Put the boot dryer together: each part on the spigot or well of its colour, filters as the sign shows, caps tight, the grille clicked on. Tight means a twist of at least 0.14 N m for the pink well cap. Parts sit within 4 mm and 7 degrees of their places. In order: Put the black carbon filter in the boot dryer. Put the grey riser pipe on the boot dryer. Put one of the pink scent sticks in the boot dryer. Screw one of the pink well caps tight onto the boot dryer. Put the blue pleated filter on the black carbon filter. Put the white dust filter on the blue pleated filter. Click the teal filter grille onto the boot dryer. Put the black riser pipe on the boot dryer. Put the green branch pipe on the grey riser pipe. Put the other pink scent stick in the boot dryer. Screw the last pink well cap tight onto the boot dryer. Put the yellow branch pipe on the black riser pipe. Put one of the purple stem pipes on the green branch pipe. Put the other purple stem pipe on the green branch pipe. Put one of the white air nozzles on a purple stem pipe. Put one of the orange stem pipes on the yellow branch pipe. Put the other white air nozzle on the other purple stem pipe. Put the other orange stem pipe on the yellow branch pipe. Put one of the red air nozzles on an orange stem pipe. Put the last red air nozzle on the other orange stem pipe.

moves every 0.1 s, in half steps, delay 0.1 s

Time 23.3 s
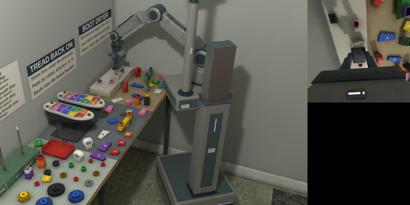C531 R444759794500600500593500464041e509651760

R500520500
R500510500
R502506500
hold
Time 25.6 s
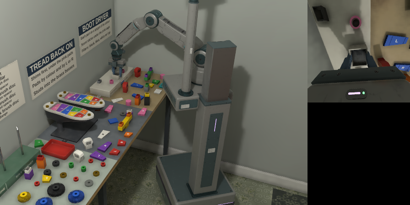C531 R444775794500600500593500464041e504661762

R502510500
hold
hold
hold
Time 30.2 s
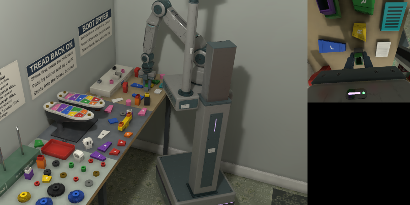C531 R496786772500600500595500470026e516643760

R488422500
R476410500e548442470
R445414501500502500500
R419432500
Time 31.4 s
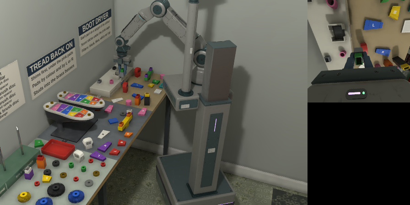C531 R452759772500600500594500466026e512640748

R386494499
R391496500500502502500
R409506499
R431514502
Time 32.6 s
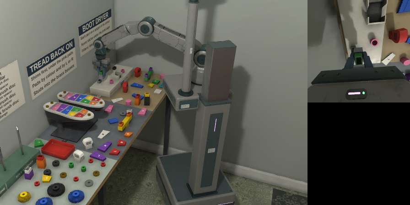C531 R420764772500600500593500465026e495667748

hold
R492504503
R481508507
R475516510
R477520508498502500500
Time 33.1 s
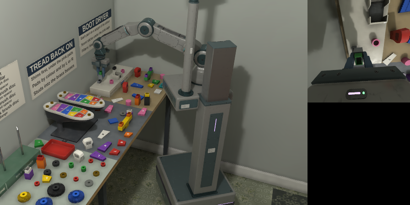C531 R418765773500600500594500465026e494670748

R487522504
R494522501500500500500
R500524500
R502524500
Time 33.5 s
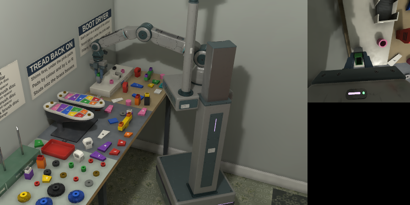C531 R414770774500600500593500464026e492678749

R500520502
R500514500
hold
R502504500
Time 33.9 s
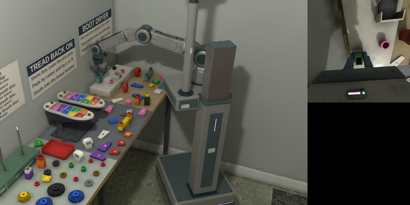C531 R414774774500600500593500464026e491680749

hold
hold
R502504500500500500514
hold
hold
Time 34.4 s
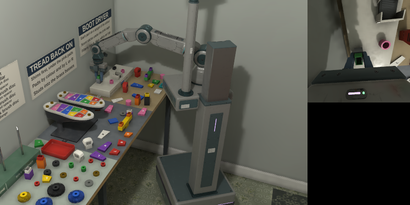C531 R415774774500600500593500464039e491680749

hold
R500486500
R500466500
R501448496
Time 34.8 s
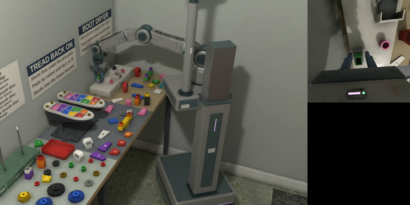C531 R414773774500600500593500464040e491680749

R504442487500496500500
R506454464500490500497
R511478433500482500500
R516498406500474500500
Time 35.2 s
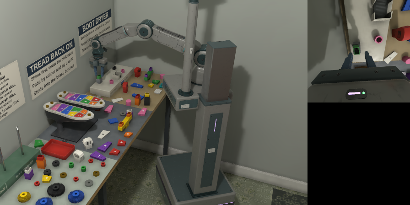C531 R415763769500600500595500468037e493672747

R520504393500468500500
R522506391500466500500
R522508391500466500500e505470459
R520514391500466498500
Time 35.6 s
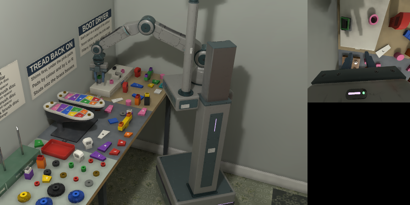C531 R419764748500600500600500490037e495662738

R519520397500468498500
R516532416500472500500
R511546445500480500500
R506550475500486500500
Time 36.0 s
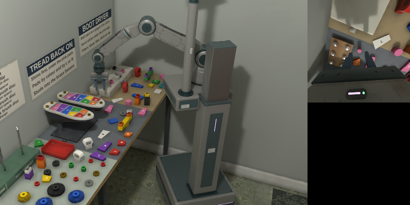C531 R423769729500600501599500511037e495660729

R501544492
R500530498
R500518500
R500508502
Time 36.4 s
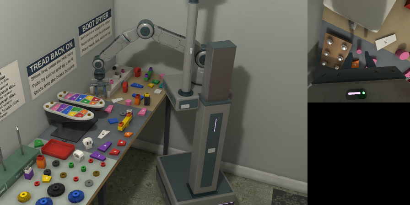C531 R423777727500600500599500516037e493665728

hold
R502500500
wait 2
R502514500498500500491
R504530499
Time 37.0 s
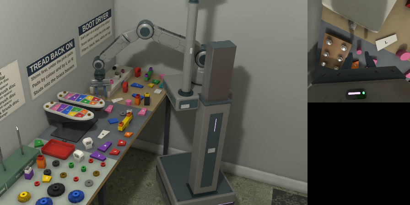C531 R423778727500600500599500516037e492665728

R504536501
R500530500
R500516500
R500506500
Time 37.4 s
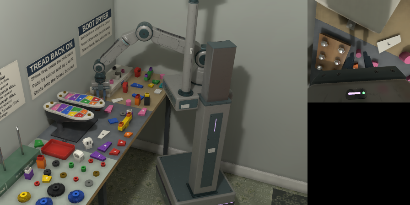C531 R423784727500600500599500516028e491669728

hold
R500500500500500500485
R500500500
hold
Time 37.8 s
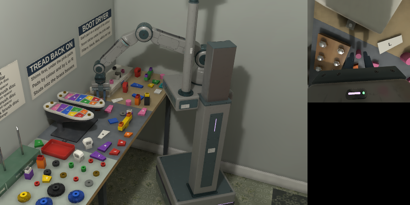C531 R423785727500600500599500516017e491670728

hold
R500500500500500500495
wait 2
R502478500
R502456502500498500500
R502436512500488500500
R508432525500474500500
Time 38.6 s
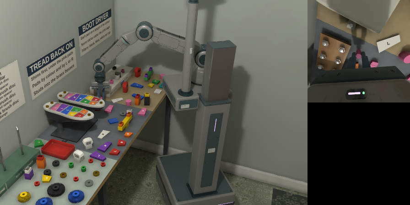C531 R423781727500600500599500516017e492667728

R513436551500458500500
R521448574500448500500
R524462591500444500500
R524468595500440500500
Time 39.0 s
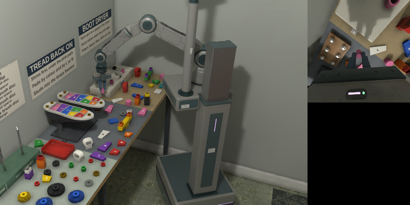C531 R426768736500600500591500541017e497658736

R524470595500438500500
R524470595500438500500
R524468595500442500500
R524468591500446500500
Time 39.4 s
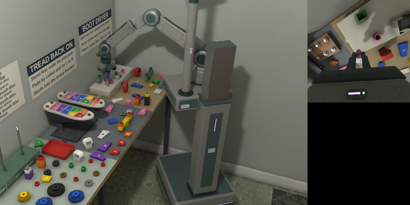C531 R431762755500600500566500575017e503653750

R521480578500456500500
R516496560500468500500
R508516533500482500500
R504526511
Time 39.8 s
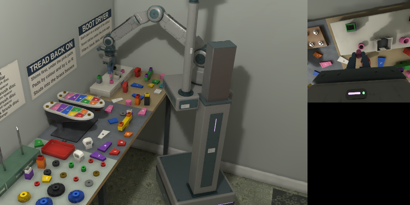C531 R435758771500600500539500592017e508652760

R502528500
R500520498
R500512500
hold
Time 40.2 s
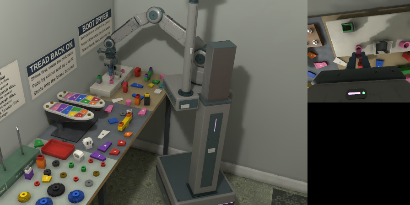C531 R436763773500600500536500593017e507655762

hold
R500500500
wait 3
R500506500
R500512500502500500500
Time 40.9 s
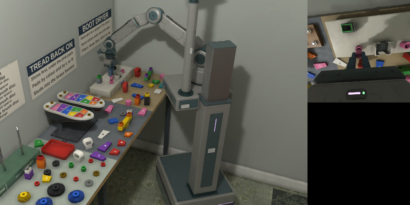C531 R435764773500600500536500593017e507655762

R500514500
R500512498
R502514500
R502516500
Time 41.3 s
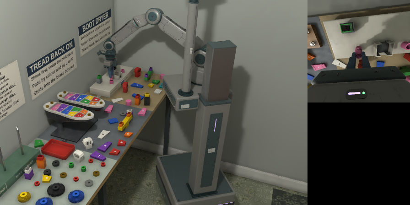C531 R435766773501600501536499593017e506657761

R500520500
R500522500
R500522500
R500518500
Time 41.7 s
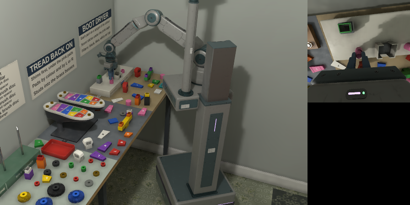C531 R435770773501600501536499593017e505659762

R500512500
hold
hold
R502502500500500500514
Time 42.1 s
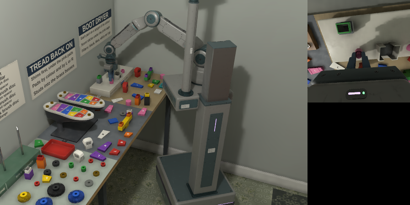C531 R435772773501600501536499593017e504660762

hold
hold
hold
R502488500500498500500
R506472499500494500500
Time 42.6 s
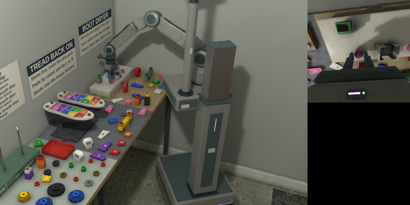C531 R436773772501600501536499593031e504660762

R524466488500486500524
R550476471500476500500e533452502
R571490451500464500500
R580500436500452500500
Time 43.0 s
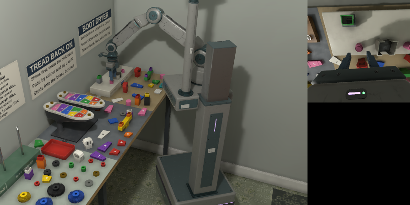C531 R440768770501600501527499596055e508654762

R580502421500444500500
R575504414500442500500
R565504406498442500500
R556504401498442500500
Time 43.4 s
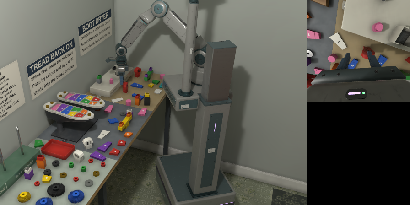C531 R456768755500600501491499600055e514643758

R547506397498442498500
R537510394500444498500
R525522407500452500500
R511534431500464500500
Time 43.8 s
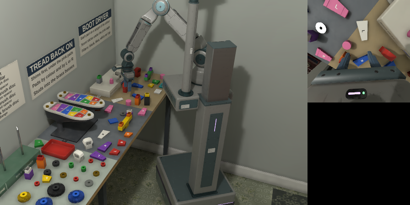C531 R466769734500600500452500588055e514639751

R503542461500478500500
R499540484
R501530496498498500500
R500516502
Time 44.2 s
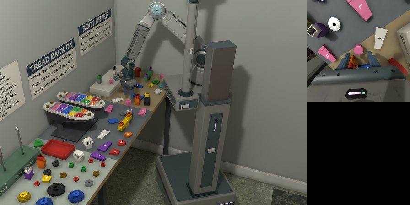C531 R467777724500600500437500578055e509644745

R500508502
hold
hold
hold
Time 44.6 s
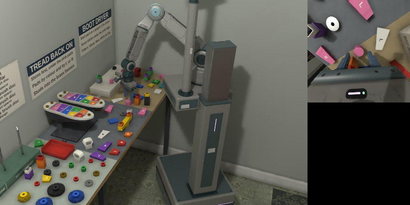C531 R467779724500600500437500578055e507645746

R500516500500500500491
R500534500
R500540500
R500534500
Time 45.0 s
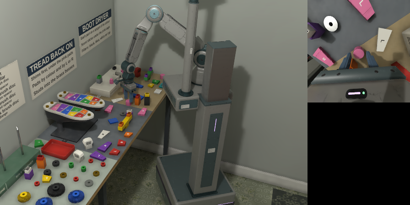C531 R467784724500600500437500578046e505647745

R500520500
hold
hold
R502498500500500500484
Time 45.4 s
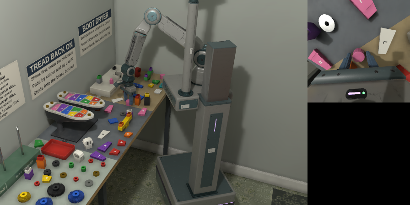C531 R467787724500600500437500578046e503651744

hold
hold
hold
R500500500500500500493
R500500500500500500504
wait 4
R500476500
